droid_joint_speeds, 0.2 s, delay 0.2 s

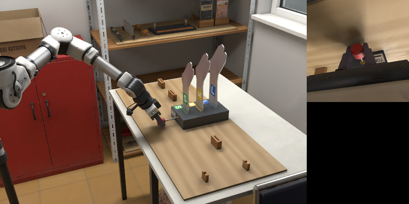R joints -64 104 120 102 114 39 116, 817 188 35, 51 9 -86, -17 99 0, 27. Torso joints 658. Base. Camera 578 -1091 827, 14 87 -47, 98 -17 -3

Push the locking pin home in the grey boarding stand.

[0.17, -0.08, -0.01, -0.36, -0.25, -0.02, 0.30, 1.00, 0.000, 0.000, 0.000, 0.00]
